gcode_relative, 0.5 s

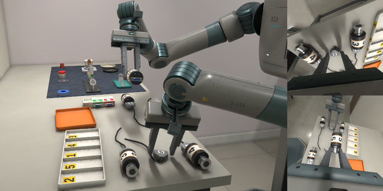R 652 -153 180, 19 57 -80, 98 -16 11, 29. L 664 104 31, -7 -47 -88, 94 -34 11, 49. Camera 1010 756 421, -39 -87 -30, -91 40 1

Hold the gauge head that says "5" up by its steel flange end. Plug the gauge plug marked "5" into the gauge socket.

T1 G91 G1 X0.0 Y-0.1 Z0.0 A0.0 B0.0 C0.0 S0.5
T2 G91 G1 X-0.6 Y-5.2 Z-8.0 A-0.1 B-0.6 C-0.6 S8.9
